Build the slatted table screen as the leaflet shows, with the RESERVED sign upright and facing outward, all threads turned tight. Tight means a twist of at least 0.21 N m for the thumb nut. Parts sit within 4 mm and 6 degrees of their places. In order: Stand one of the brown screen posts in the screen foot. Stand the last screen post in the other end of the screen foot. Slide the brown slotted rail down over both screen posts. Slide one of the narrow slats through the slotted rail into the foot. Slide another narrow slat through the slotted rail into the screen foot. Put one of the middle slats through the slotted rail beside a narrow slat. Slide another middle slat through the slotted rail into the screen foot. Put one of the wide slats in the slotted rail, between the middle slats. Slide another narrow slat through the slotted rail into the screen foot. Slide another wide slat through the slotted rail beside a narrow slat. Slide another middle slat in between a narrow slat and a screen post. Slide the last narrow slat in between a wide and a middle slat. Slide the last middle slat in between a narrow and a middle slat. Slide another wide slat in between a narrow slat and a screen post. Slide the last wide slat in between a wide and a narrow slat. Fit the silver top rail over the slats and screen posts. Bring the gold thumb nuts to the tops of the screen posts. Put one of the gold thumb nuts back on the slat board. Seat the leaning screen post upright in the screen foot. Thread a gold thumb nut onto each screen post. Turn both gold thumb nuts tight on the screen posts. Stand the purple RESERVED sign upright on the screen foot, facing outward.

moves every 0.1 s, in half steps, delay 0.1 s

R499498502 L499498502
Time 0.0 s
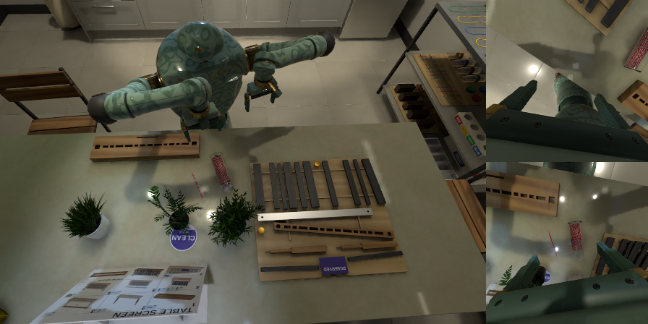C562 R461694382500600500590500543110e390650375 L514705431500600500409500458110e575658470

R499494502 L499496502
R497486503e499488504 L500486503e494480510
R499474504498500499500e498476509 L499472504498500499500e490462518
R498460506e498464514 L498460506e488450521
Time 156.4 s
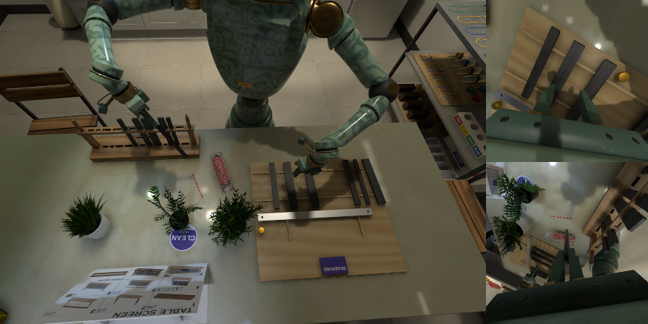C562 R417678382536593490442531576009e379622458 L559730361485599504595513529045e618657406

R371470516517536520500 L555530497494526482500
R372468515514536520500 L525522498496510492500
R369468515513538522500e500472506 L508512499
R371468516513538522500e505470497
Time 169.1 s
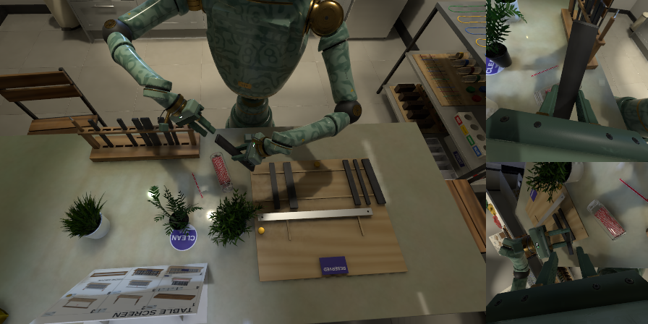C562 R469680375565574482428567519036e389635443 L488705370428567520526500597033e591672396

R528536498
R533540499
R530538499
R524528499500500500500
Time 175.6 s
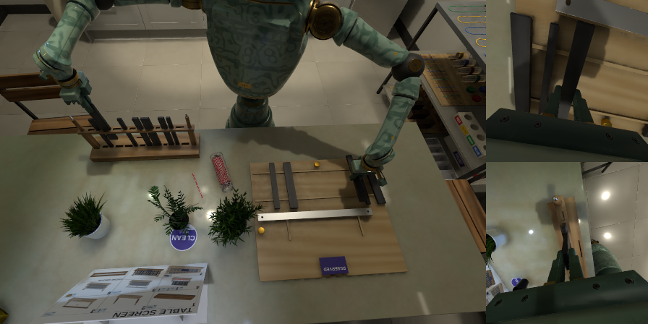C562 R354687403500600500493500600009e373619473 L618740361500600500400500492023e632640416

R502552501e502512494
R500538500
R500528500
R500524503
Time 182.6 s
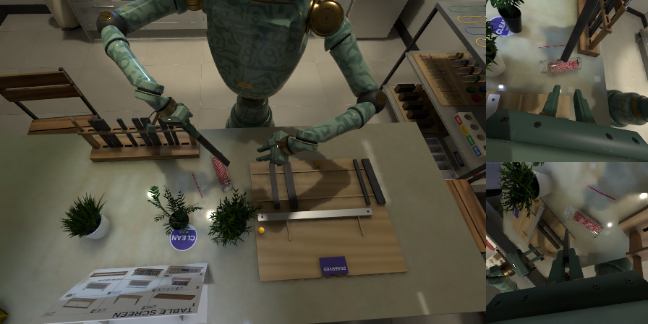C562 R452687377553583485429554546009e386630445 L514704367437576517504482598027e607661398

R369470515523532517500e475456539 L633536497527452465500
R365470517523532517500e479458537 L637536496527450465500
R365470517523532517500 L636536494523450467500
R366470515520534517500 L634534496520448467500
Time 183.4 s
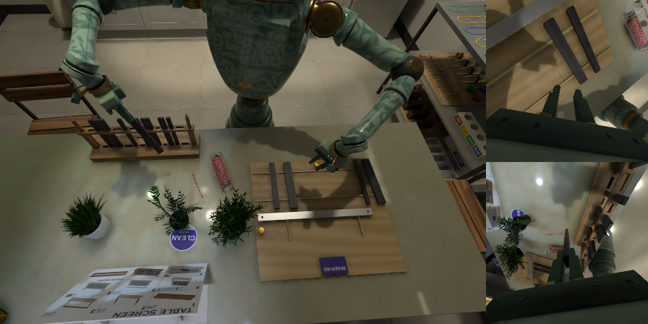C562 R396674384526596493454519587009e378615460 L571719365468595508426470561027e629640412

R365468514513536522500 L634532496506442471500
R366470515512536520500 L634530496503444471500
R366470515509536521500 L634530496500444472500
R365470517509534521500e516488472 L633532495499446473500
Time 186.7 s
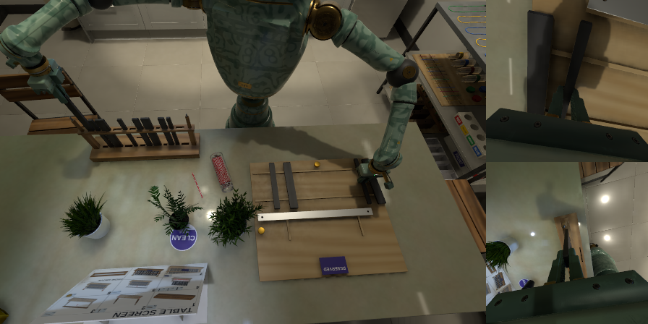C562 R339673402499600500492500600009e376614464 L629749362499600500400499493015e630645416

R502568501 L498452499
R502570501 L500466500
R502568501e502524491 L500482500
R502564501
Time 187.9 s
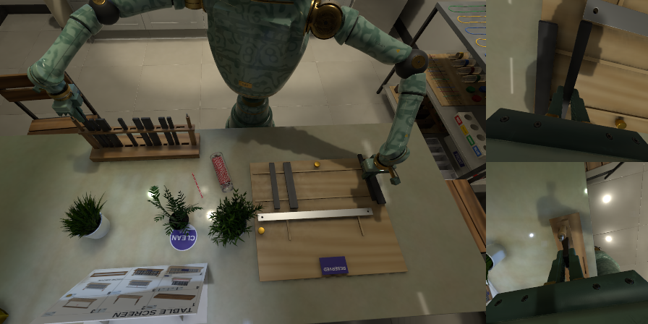C562 R340699402499600500492500600009e377625461 L629740362499600500400499493015e633637417

hold
hold
hold
hold
L494496498
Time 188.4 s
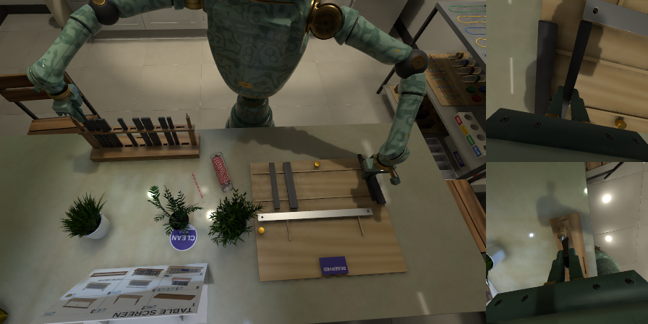C562 R340699402499600500492500600009e377626461 L629740362499600500400499493015e633637417

hold
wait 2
R499516502
R499510502
R500502503
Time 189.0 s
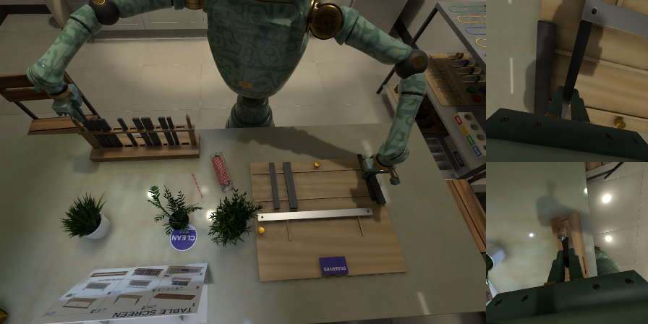C562 R340699402499600500492500600009e377626461 L629739362499600500400499493015e633637417

R500496503500500500500
hold
R502496501499500502500
R502502501
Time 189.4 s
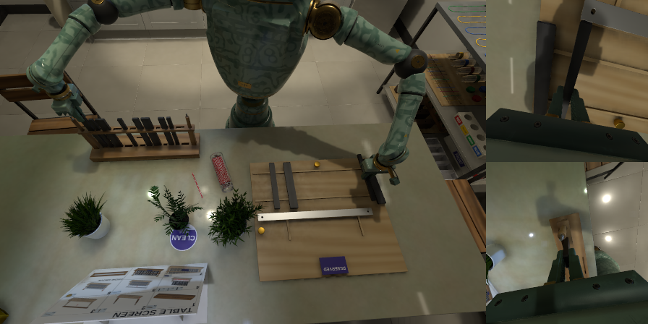C562 R339699402499600500492500600009e377625462 L628739362499600500400499493015e633637417

R500506503
R500508503
R500506500
R502504501
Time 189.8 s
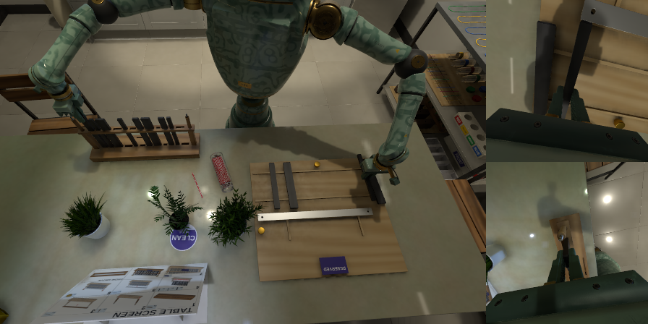C562 R339700402498600499492500600009e376625463 L628739362499600500400499493015e633637417

hold
hold
hold
R500504500 L483496501502506501500
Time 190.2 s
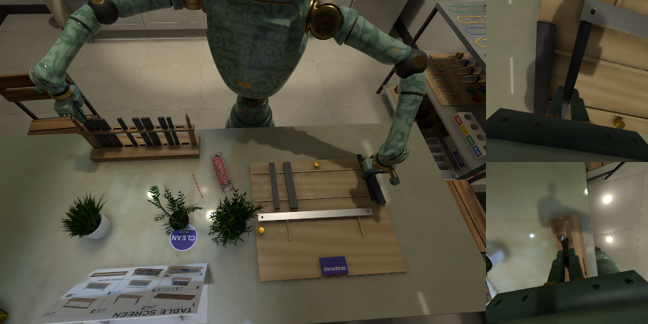C562 R339701402498600499492500600009e376626463 L628739362499600500400499493015e633637417

R500508500 L461490503500514506500
R500518500 L425482505502528513500
R502524501 L395476506503540518500
R502524501 L377474506502548523500
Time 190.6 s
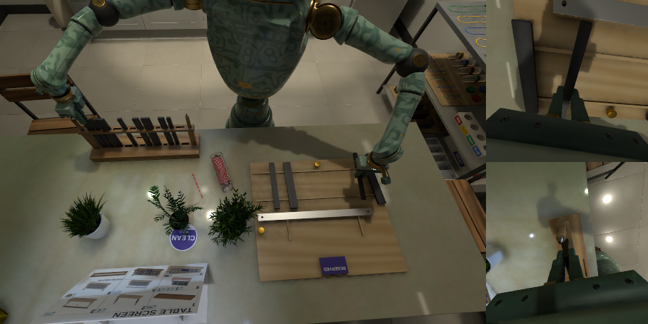C562 R339703402498600499492500600009e377627462 L617736362494600501401494508015e633636417

R502518501500500500519 L371472506501550524500
R502510501 L369472507498550524500
R499504502 L369472507496548526500
R499484502 L366470507495548527500
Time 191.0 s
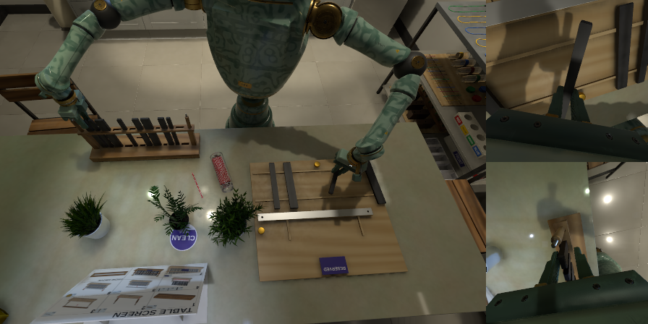C562 R340707402498600499492500600028e377629461 L590730364479598505412478543015e632638416

R502462501 L369468507492548528500
R511442499498498499500e493464515 L371470506489548525500e477532475
R527432496498492496508 L371470506488546527500e471532470
R557440488498482490500 L369470507487546528500
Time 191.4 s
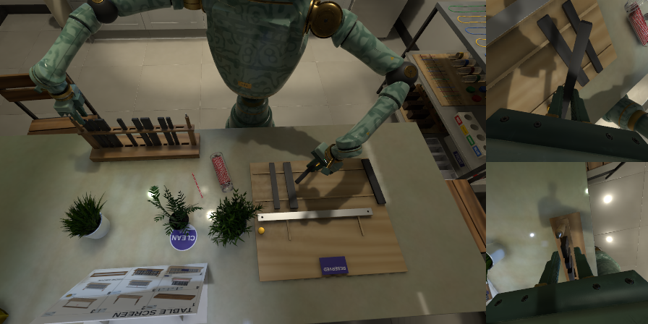C562 R341698402499600499491501600028e376625463 L562724365463593510438468572015e628644412

R589458481496474483500 L370470508484546528500
R614472476494466479500 L371468506481544529500
R628480475491462479500 L370466505481542529500
R635484473490460478500e499494507 L369468507480542530500
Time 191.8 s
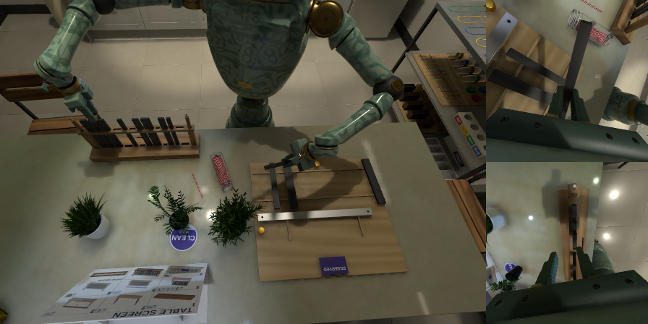C562 R361689398510599496471507595036e375620468 L534717367449585514473469591015e619653405

R633484473488460477500e501496498 L371470506477540530500
R634482472485460477500e502500494 L371468506475538529500
R633482473484462479500e503506490 L376468505475536529500
R635482473481462479500e506506481 L383470506475534529500
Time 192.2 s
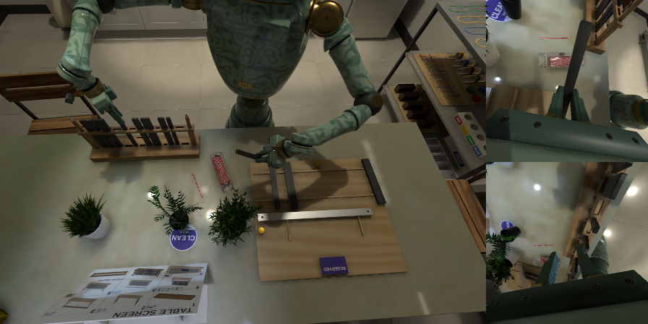C562 R388686392527596492448522582036e375619469 L506710369437575518507483598015e605664398

R634482472481464479500e508506478 L402474504477526525500
R635482473478464479500e509512474 L436482504484516516500
R635482473477464481500e512514468 L467490501492508509500
R637482474474464481500e514518465 L489498501
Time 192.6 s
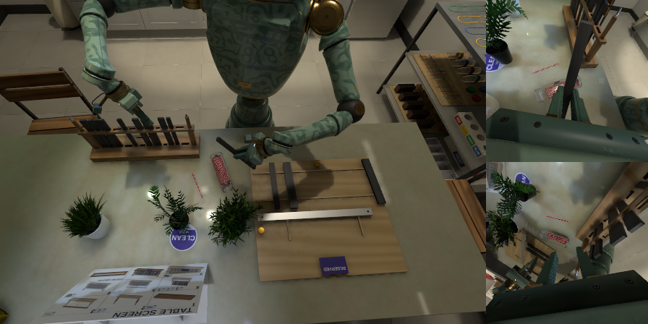C562 R416683386543589488433541562036e376621464 L489705370429568519525499597015e592669395

R634480472474466481500e518520460
R633480473473466480500e522522456 L502500501
R631484475473468482500e527524450 L502502501500500500500
R627488474476476485500e531524448
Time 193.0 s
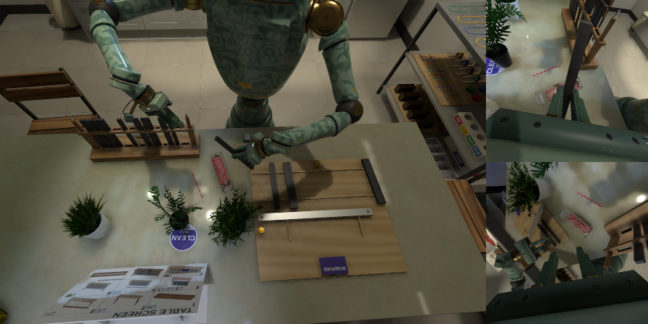C562 R444679380558580485427559535036e380624455 L488705370428567519526500597015e591670395

R621494474481482489500e538518443
R592504481e533516455
R563512488495496496500e527512465
R534510494497500497500e514510483
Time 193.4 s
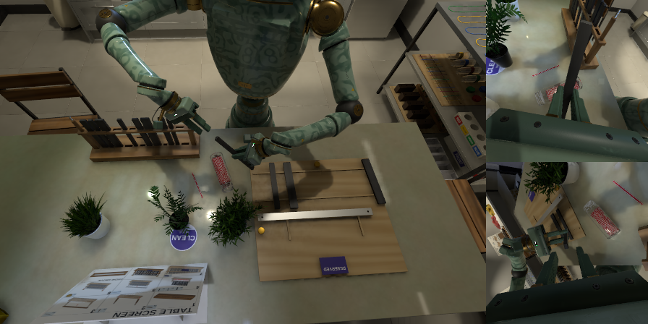C562 R466679376564575483428566520036e387628444 L488705369428567519526500597015e591670395

R513504498
hold
hold
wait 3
L503500503
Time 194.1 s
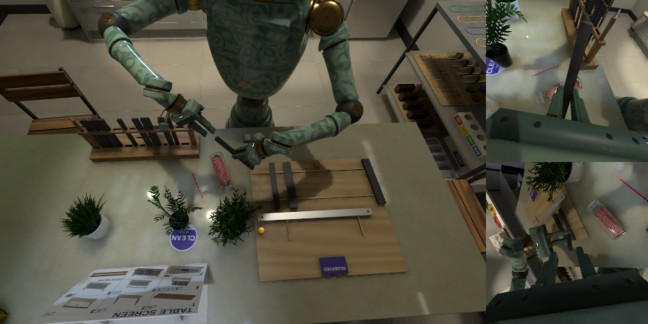C562 R468680375565574482429567520036e389629442 L488706369428567519526500597015e591670395

hold
hold
hold
R504506501
R510514501502500501500
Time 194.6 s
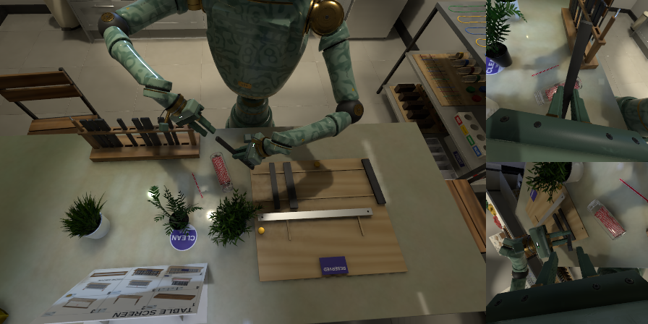C562 R468680375565574482429567520036e389629442 L488706370428567519526500597015e591670395

R521526500503500500500
R530536499503500500500
R533542499503500500500
R531540497
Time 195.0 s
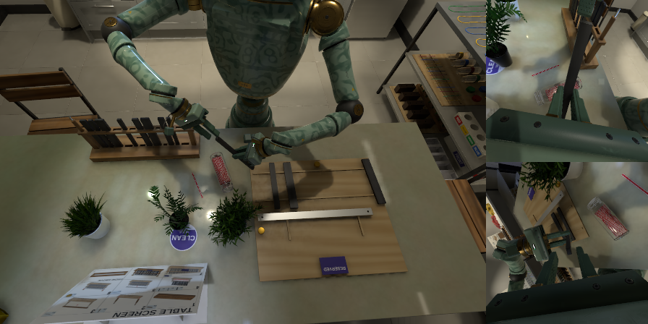C562 R472685375565574484428567521036e391632439 L488706370428567519526500597015e591670395

R524530499502502501500
R516518500502502501464
R507508501
hold
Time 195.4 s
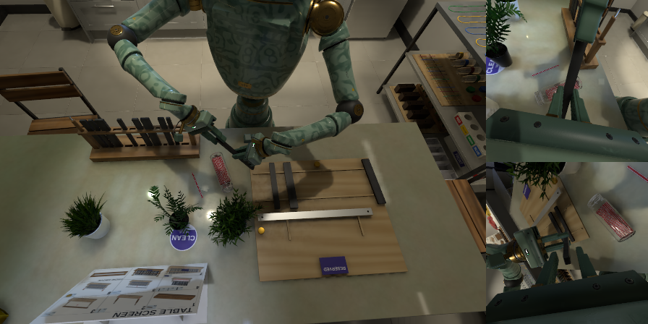C562 R478692374564575484428566522021e395636436 L488706370428567519526500597015e591670395

hold
L500498503500500500514
hold
hold
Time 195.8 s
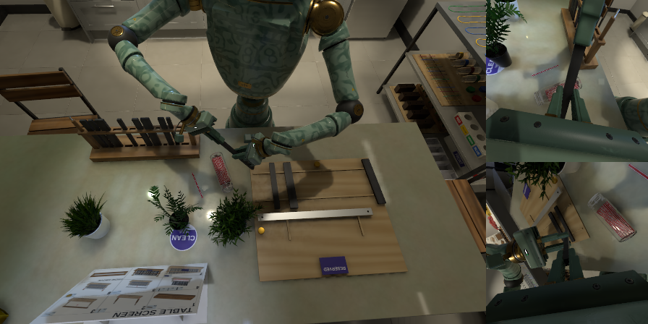C562 R478692374564575484428566522009e395636436 L488706370428567520526500596029e591670395

hold
L501498498
R497498503 L508492496
R489494504504504501500 L519486496498500499500
R468484510515514507500e486464507 L535482493493506496500
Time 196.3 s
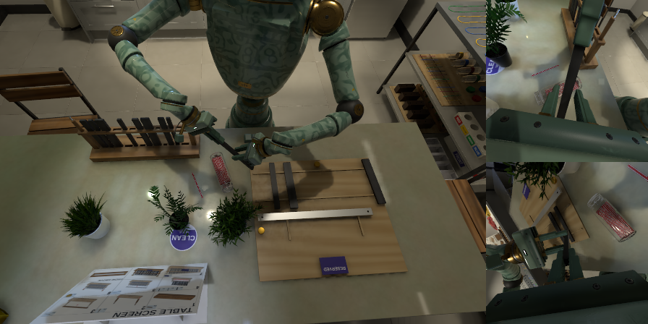C562 R478692374564575484428566522009e395636436 L489705369428567520526500596029e592670395

R442472519522524514500e477440515 L550484487485512493506
R413460526533536520500e470422527 L561508481470526483500
R395452534539546525500e471416531 L564536481458540475500
R384448535539552528500e472408542 L566556477453552468500
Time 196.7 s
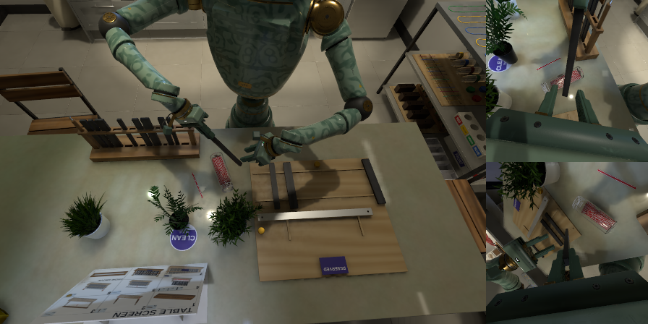C562 R466687378555583486429554544009e390625440 L499704367435574518536509593035e597665395

R384448535536554528500e478414542 L568562476454556464500
R384444535532556530500e488420539 L568560476457560464500
R382448537531560531500e492428540 L571566479463564461500
R381444535525560532500e497426544 L570562476467566459500
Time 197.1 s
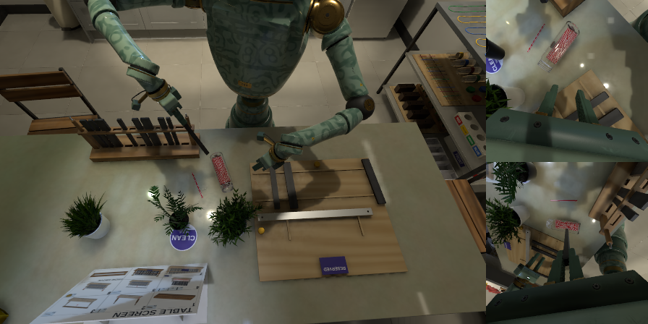C562 R441676385532595492446525580009e385607449 L513716362460591511572524565035e597664393

R382448537521558531500e498440543 L568562476474566460500
R394454541515552529500e490464546 L559558479481558463500
R409466546511542525500e484482547 L550556485487546468500
R437484546507524516500e484494541 L532544490493528481500
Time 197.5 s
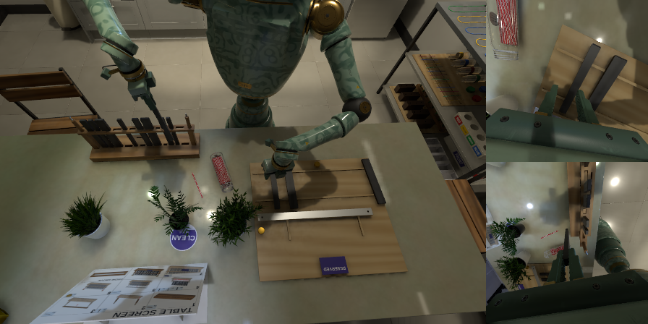C562 R417665393508600498481504598009e383596459 L527730356491600503598509520035e594665392

R466498540504510508500e483510533 L517530496496512492500
R486504525502504504500e486518520 L506516500
Re492512509 L502504501498500499500
hold
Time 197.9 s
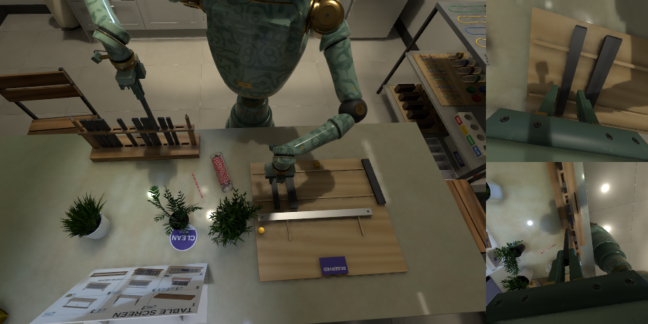C562 R408664400500600500492500600009e380597467 L531737355500600500600500507035e592667393

hold
hold
R499500507 L500510500
R497502513 L500524500
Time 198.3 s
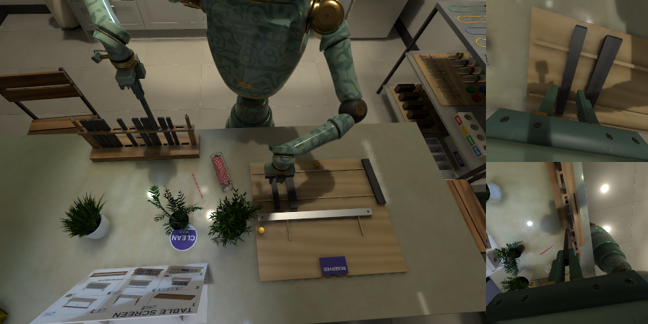C562 R408664401500600500493500600009e380597467 L531737355500600500600500507035e592667393

R495506522 L500542503
R492508528 L500552503
R495508525 L499550504500502500500
R497510516501500498500 L500540503
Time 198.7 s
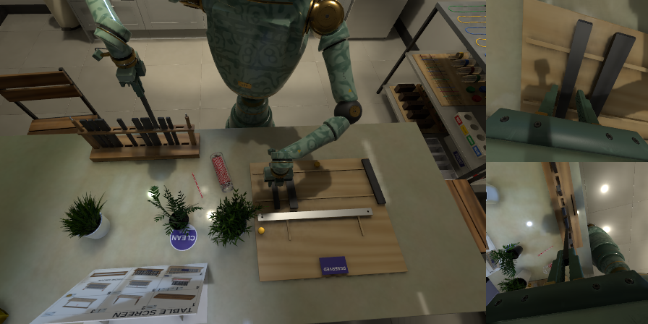C562 R407665405500600500493500600009e378599470 L531746355500600500600500507035e589670394

R499516507 L502528501
R499520502 L501516498499500502465
R500518500
R502512501
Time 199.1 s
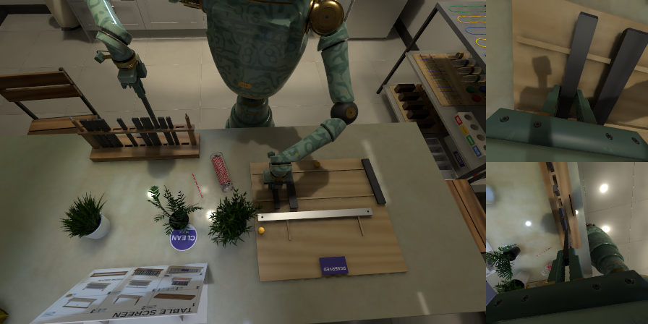C562 R407669406500600500493500600009e377601472 L531752355500600500600500507024e587673395

R500508503
hold
hold
R500498500
hold
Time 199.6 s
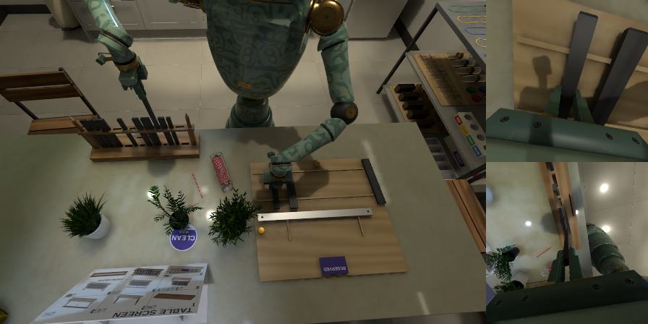C562 R407670407500600500493500600009e377602472 L531752355500600499600500507023e587673395

hold
hold
R502508501 L499490502
R502520501 L500476500
R499540502 L500458500
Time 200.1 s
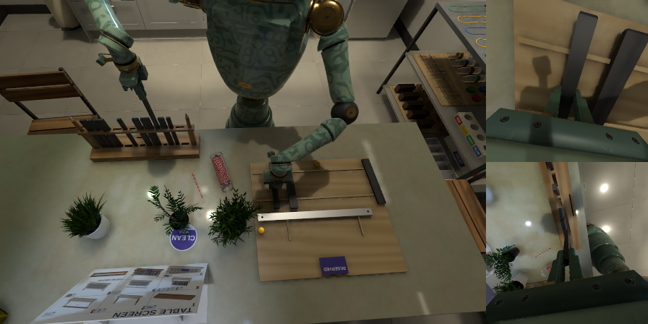C562 R407672406500600500493500600009e377602471 L531751355500600499600500506023e587672395

R499556502 L500446500
R500568503 L500452500
R502570501 L502466501
R502570501 L500482500
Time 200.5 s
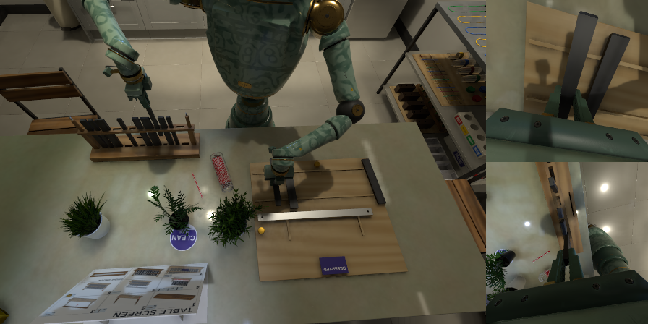C562 R407684407501600501493500600009e376607470 L531741355500600499600500507023e591669394

R500564500
R500552500e502518486
R499542502
R499530502499502502500 L502498501
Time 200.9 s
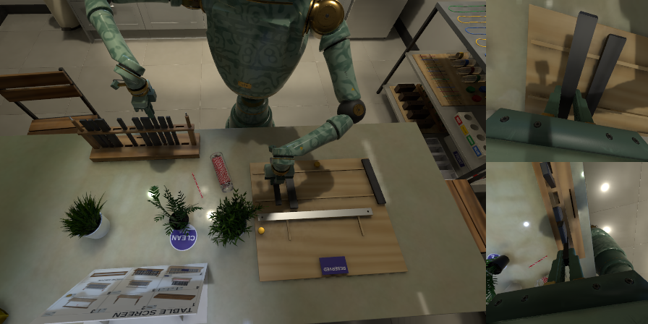C562 R407697407501600500492500600009e376613466 L531740355500600500600500506023e591668393

R500522503
R502514501
R500508500
R500504500
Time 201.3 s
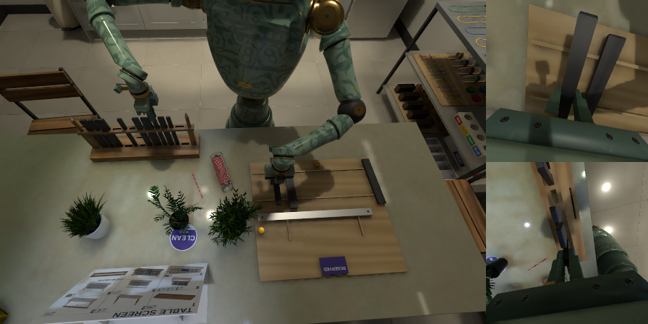C562 R407701407500600500493500600009e376615465 L531739355500600500600500506023e591668393

hold
hold
hold
R500502503 L488490505502490507500
R500508503 L473480511506478515500
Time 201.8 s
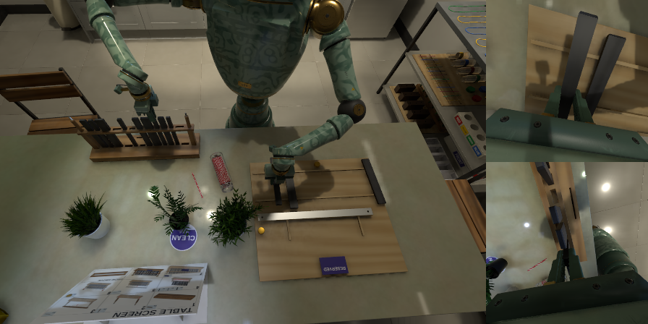C562 R407702407500600500493500600009e376615465 L531739355499600500600501507023e591668393

R500516500 L450464518511460525500
R500522500500500500519 L431450523517444535500
R499518502 L417440527525436539500
R500510503 L413436529532432540500
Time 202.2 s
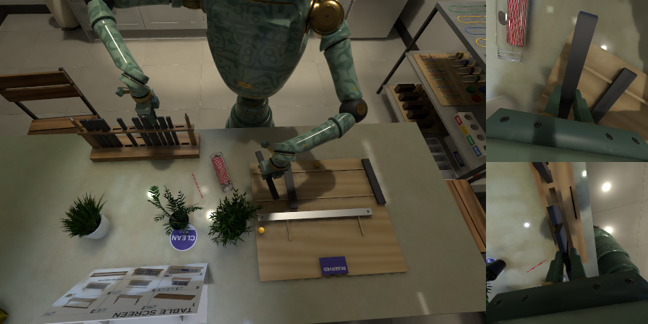C562 R407706407500600500493500600027e376617464 L519731359478597506590518540023e593667394

R500500500 L412434530537434539500
R500488500 L413432531543436539500
R502464501 L414432530549440539500
R506442500501496498500 L419434528551444535500
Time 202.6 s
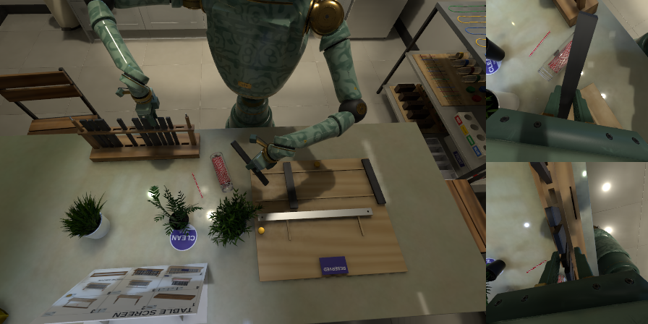C562 R407705407500600500493500600028e376617464 L501717365447584515554520582023e593668394

R525432489498484493500 L437446522542458528500
R549430476493470484508 L453460515530472520500
R580444458488452474500 L475478508517486511500
R605458444482436466500e514506462 L492492504507494504500
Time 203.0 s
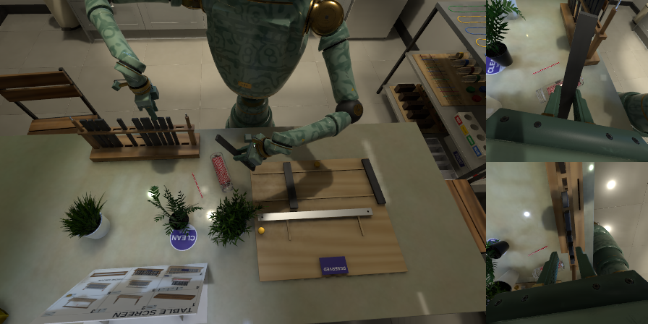C562 R414691403509600497478505597036e376613466 L489706369429568519527502596023e591671396

R618466438473428464500e515520458
R621466437466428463500e518532455
R620466439460430464500e518536457
R621468437453432466500
